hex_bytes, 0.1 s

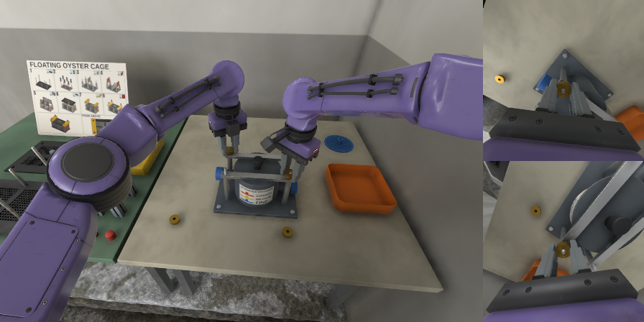R 131 413 403, 0 100 0, -67 0 74, 27. L -37 413 503, 0 100 0, 91 0 42, 27. Base. Camera 556, 0 68 74, 100 0 0

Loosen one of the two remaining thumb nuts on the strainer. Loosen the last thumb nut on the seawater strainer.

8008008007FE7FE527FFF8008078007FF80251DFFA800800800
